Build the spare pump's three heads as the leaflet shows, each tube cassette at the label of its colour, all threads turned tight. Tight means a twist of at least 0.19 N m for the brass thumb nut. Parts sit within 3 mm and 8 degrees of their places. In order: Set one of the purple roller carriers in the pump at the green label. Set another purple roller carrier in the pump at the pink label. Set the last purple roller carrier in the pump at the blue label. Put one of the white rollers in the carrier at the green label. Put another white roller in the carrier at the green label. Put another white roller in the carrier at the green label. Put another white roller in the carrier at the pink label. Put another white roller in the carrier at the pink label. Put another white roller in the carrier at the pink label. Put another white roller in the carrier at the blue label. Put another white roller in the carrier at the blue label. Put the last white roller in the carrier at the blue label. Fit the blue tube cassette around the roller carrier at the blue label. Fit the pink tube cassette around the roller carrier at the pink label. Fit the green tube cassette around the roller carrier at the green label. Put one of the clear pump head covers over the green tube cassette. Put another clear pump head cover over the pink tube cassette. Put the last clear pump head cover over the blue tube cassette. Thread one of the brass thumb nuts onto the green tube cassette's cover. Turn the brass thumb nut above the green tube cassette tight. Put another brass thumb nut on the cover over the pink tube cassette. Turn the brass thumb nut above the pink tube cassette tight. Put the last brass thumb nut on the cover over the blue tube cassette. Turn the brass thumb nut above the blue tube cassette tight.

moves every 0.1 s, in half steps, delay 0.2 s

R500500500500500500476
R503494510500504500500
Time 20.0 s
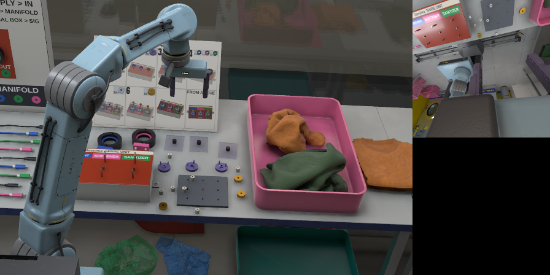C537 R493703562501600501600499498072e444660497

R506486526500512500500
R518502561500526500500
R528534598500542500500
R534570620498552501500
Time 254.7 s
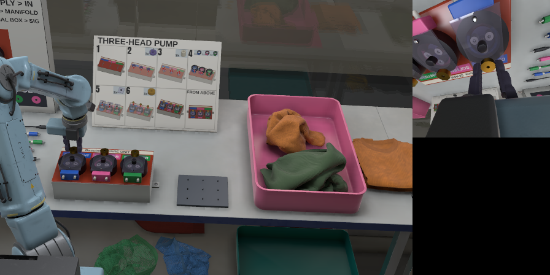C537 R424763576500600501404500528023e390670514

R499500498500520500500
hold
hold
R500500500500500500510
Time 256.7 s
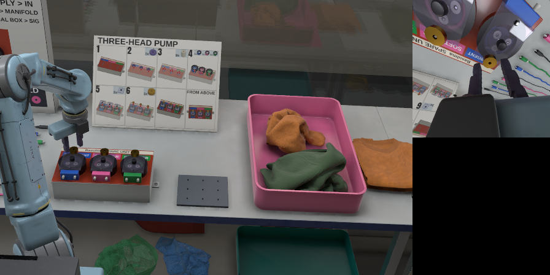C537 R423761579500600501440501420032e405665514

R485500501500390500500
R486500498500392500500
R488500495500390500500
R489500492500388500500
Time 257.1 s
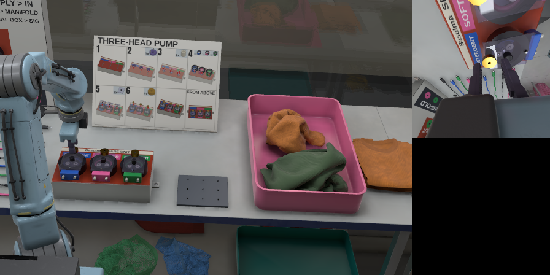C537 R420761580500600501520501402032e410664513

R490500489500388500500
R492500488500388500500
R494500488500392500500
R497500486500394500500
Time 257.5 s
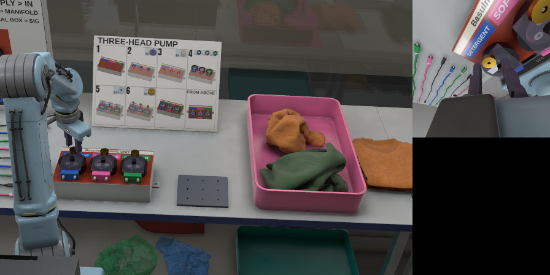C537 R418761578500600501587501451032e415663511

R502500486500392500500
R503500487500396500500
R505500488500396500500
R508500489500394500500
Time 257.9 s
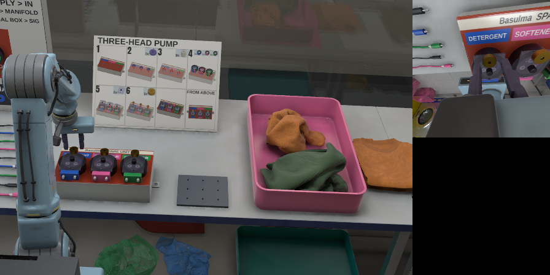C537 R418761575500600501595500530032e420662509

R512500492500398500500
R512500494500398500500
R512500496500402500500
R513500498500400500500
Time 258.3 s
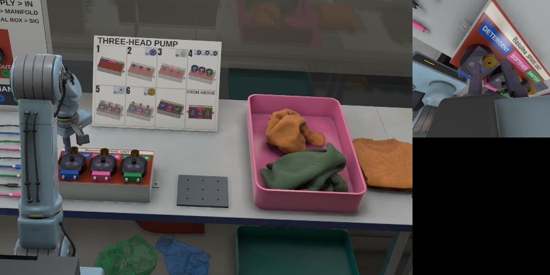C537 R420761573500600500546499589032e424661508

R512500501501402502500
R513500503501400502500
R513500504500398500500
R510500506500400500500
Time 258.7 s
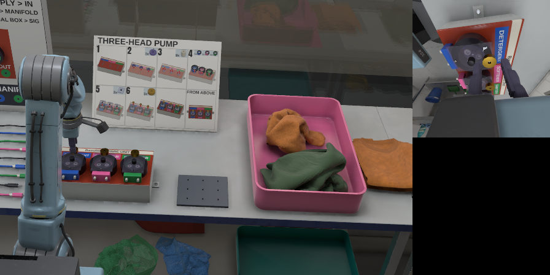C537 R422761573500600501471499596032e429661508

R509506509500396500500e514504511
R508514512500392500500
R502514513500416500500
R499508507500460500500
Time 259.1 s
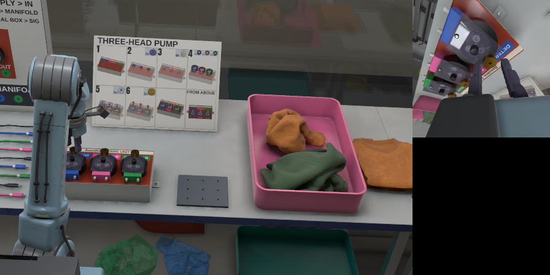C537 R425762575500600501412500548032e433662510

R496502502500490500468
hold
hold
hold
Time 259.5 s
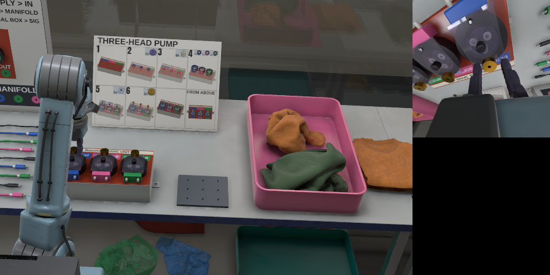C537 R424763576500600501402500521030e434663512

hold
hold
R501500497500524500500
R497500495500568500500
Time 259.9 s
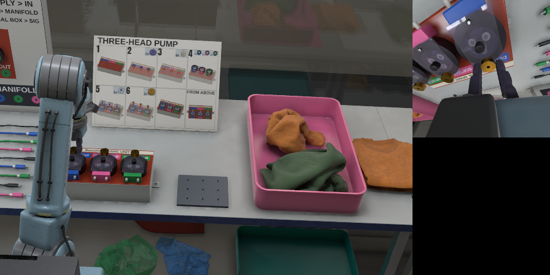C537 R424763576500600501402500521024e434663512

R495500491500598500500
R494500492500606500500
R493500495500602500500
R491500496500604500500
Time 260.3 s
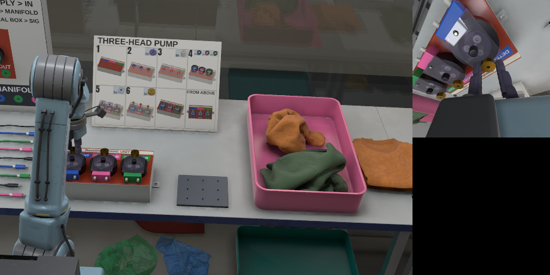C537 R423763575500600501426500568024e430662511

R492500497500600500500
R491500500500602500500
R492500502500602500500
R491500505499604498500
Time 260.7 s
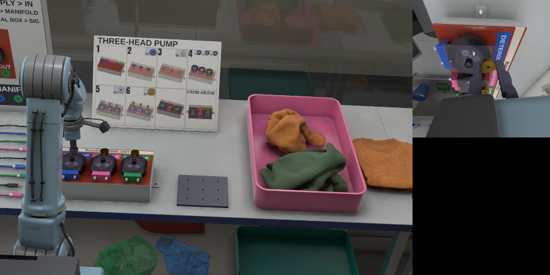C537 R421763574500600501495499600024e425662510

R491500505499602498500
R494500505500604500500
R495500507500606500500
R497500508500606500500
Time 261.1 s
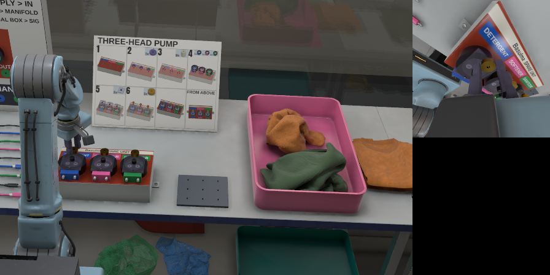C537 R419763575500600501567499574024e421662511

R498500510500606500500
R501500511500608500500
R503500510498612501500
R505500509498614501500
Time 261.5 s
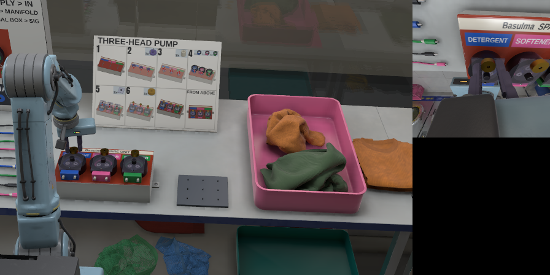C537 R418763577500600501600500503024e416663512

R508500507500610500500
R510500506500612500500
R511500503498612501500
R510500502498612501500
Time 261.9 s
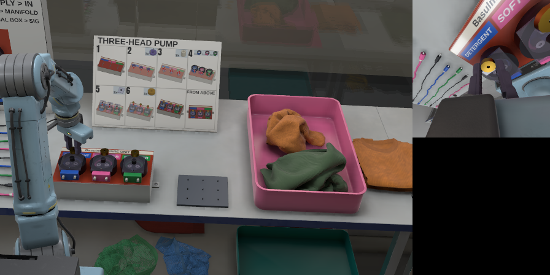C537 R419763579500600501568501426024e411664514

R512500501500610500500
R513500498500614500500
R511500495500614500500
R510500493500612500500
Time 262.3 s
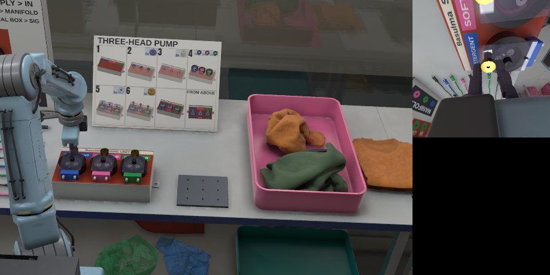C537 R421763580500600501489501401024e406665515

R509500491500610500500
R506500490498610501500
R503500489498610501500
R503500487500614500500
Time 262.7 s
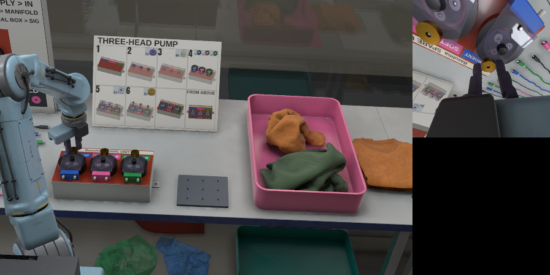C537 R424763578500600501418501443024e399667515

R499498489500612500500
R496498488500612500500
R495498489500610500500
R494498492500592500500
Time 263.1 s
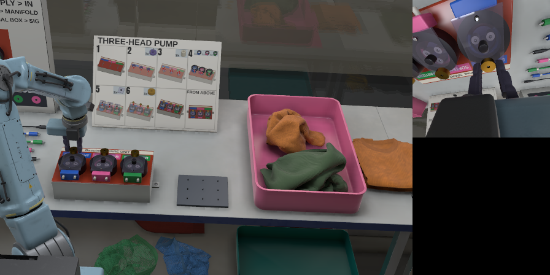C537 R424764576500600501403500525024e388671515

R496498497500544500500
R500498500500512500500
R500498500
hold
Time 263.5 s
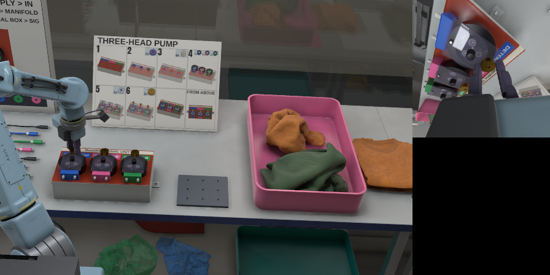C537 R423764575500600501429499571024e381674516

R500498500500500500510
R500498500500500500508
hold
hold
R500496500
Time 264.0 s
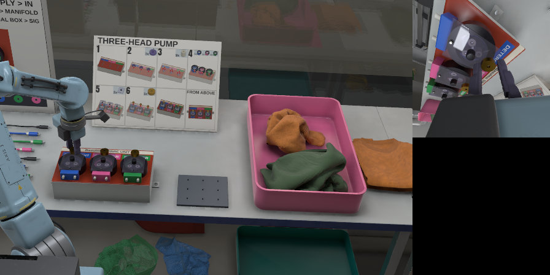C537 R423763574500600501429499571032e381674516

R503486496
R505482497500478500500e508490489
R507490505500434500500e532482493
R506498512500400500500e555474497
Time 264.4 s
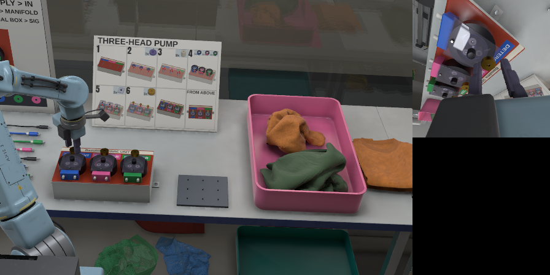C537 R424761574500600501428499569032e382673514

R505500513500390500500e560474499
R503500514500388500500
R498500514500388500500
R496498513500388500500
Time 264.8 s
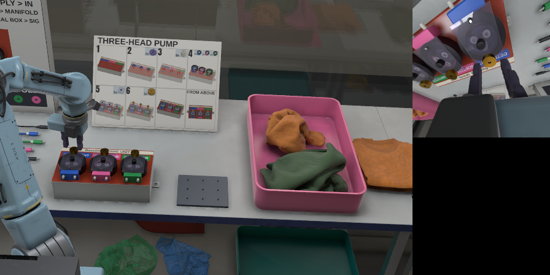C537 R425761576500600501400500503032e394668514

R493498513500388500500
R492500511500388500500
R488500508500390500500
R485500505500390500500
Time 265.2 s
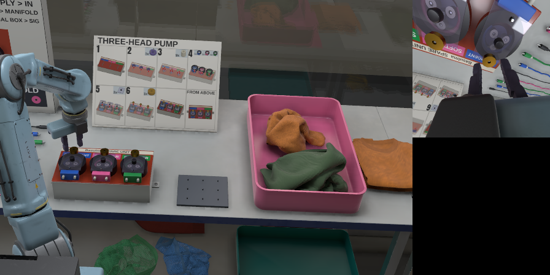C537 R424761579500600501432501427032e403666514

R486500503500388500500
R487500500500390500500
R487500496500392500500
R487500493500390500500
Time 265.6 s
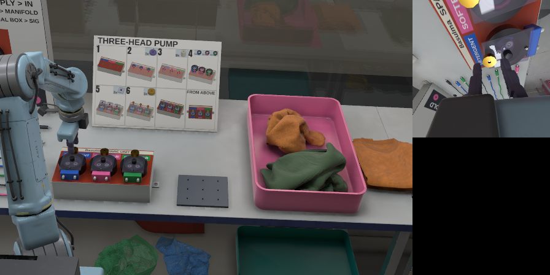C537 R421761580500600501511501401032e409664513

R489500492499388498500
R490502489499388498500
R493500486500388500500
R497500486500392500500
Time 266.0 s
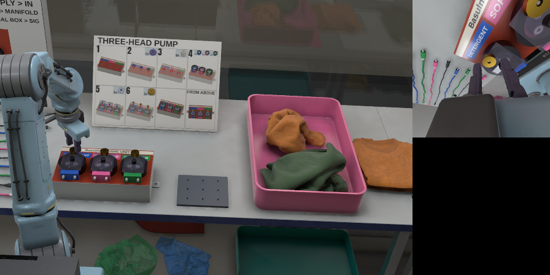C537 R418761579500600501582500443032e414663512

R500500487500394500500
R503500487500394500500
R504500487500394500500
R505500488500396500500
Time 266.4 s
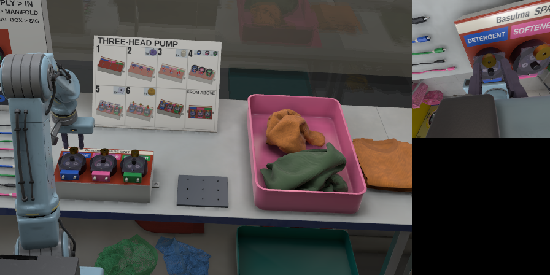C537 R418761576500600501598500522032e419661509

R509500491500396500500
R512500492500396500500
R512500494500400500500
R513500498500402500500
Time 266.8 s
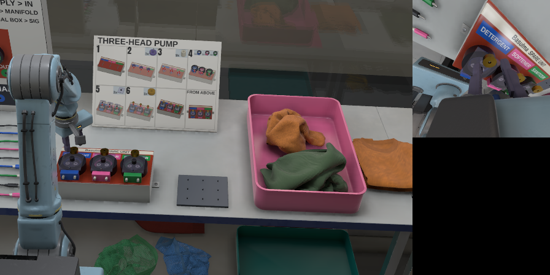C537 R419761574500600501552499585032e423661508

R513500500500398500500e513502498
R513500503500400500500e512502501
R511498503500398500500
R513500507500398500500
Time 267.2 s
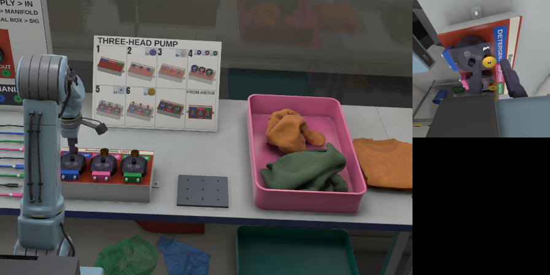C537 R422761573500600501479499598032e426661508

R511506508500398500500
R508514512500396500500
R505516511500412500500
R499510507500452500500
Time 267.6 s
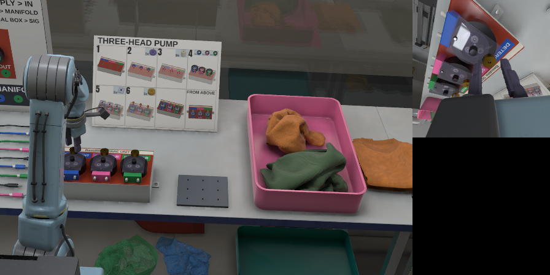C537 R424762575500600501416500555032e431662510

R495502503500488500468
hold
R500500500
hold
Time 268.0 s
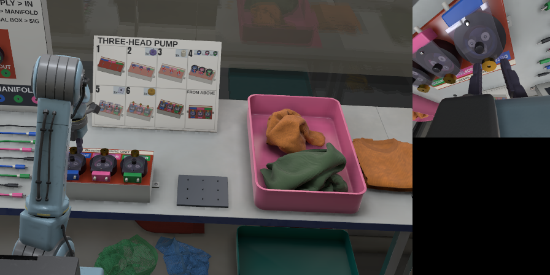C537 R424763576500600501403500526025e432663512

R502500499500500500500
hold
R501500497500516500500
R499500494500558500500
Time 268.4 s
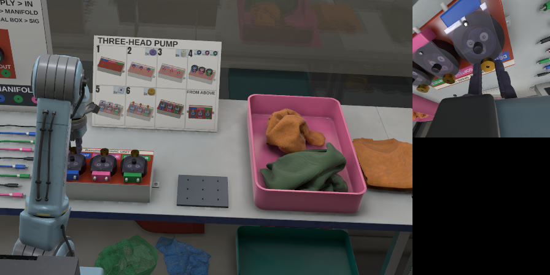C537 R424763576500600501403500526022e432663511

R496502493500592500500
R494502492500604500500
R493502495500602500500
R491502496500604500500
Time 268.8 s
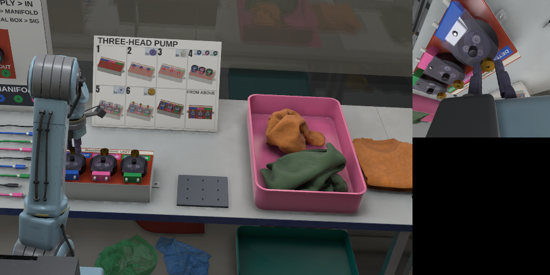C537 R423763575500600501427500568022e429662511

R492502497500604500500
R490502498500604500500
R491502500500606500500
R490502503500604500500
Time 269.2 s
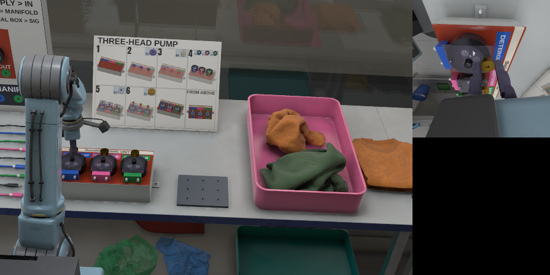C537 R421763574500600501497499600022e424662510

R491500505500606500500
R492500506500604500500
R495500507500602500500
R496500509500606500500
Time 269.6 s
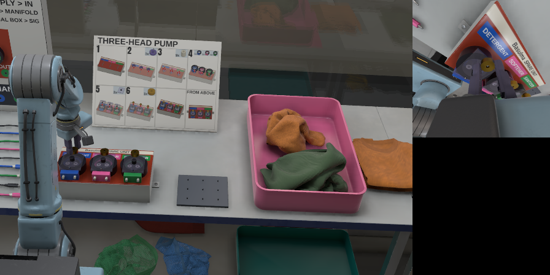C537 R419763575500600501569499572022e420662511

R498500510500608500500
R500500509500608500500e471506508
R501500511500612500500
R505500509500610500500
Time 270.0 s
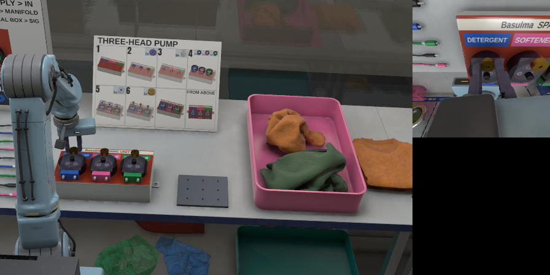C537 R418763577500600501600500500022e415663512

R506500508500608500500
R508500507500608500500
R510500506500610500500
R511500503500610500500
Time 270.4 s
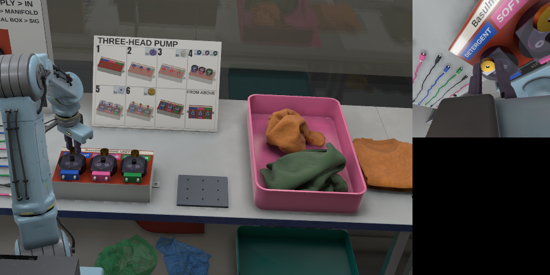C537 R419763579500600501567501426022e409664514

R510500502500608500500
R511500499500612500500
R510500497500610500500
R509500495500592500500
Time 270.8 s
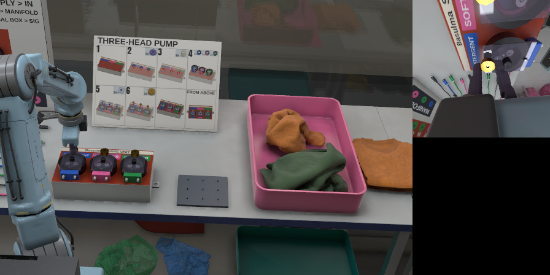C537 R421763579500600501491501400022e403666515

R506500495501566502500
R503500496501536502500
R499500498500512500500
hold
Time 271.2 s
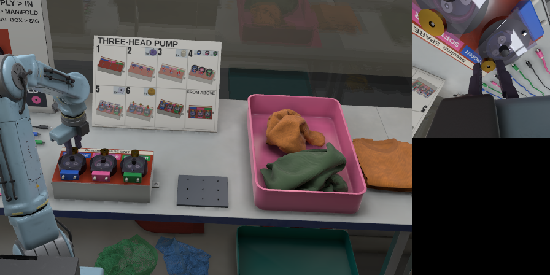C537 R423763579500600501437501423024e400667515

hold
R501498497500530500500
R504496495500556500500
R504496495500550500500
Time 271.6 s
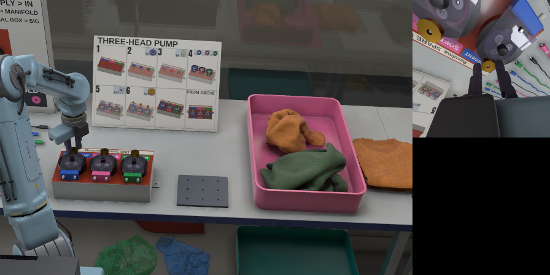C537 R423763579500600501432501427023e398667515

R503496496500538500500e479506499
R501496497500520500500
R499496498500508500500
hold
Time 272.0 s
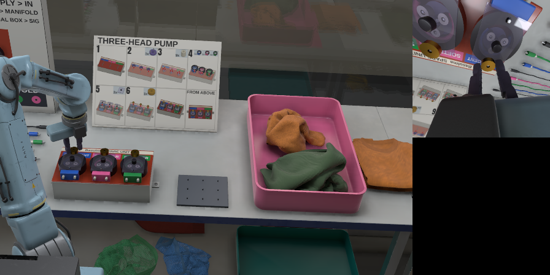C537 R424763578500600501412501453023e395668515

hold
R500496496500532500500
R501496493500560500500
R501496493500554500500
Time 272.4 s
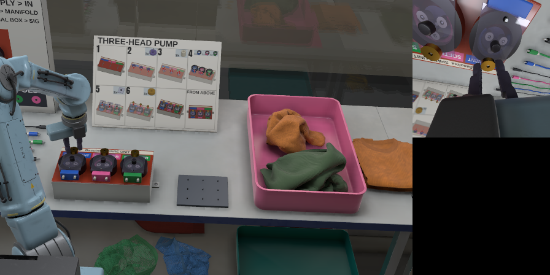C537 R424763578500600501410501457023e393669515

R500498496501536502500
R499498498500518500500
hold
R500498500
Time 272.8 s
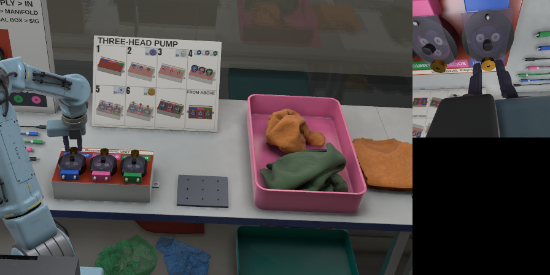C537 R424763577500600501400500490023e390670515

hold
R500498500501500502510
R500498500501500502507
R500498500500500500500
hold
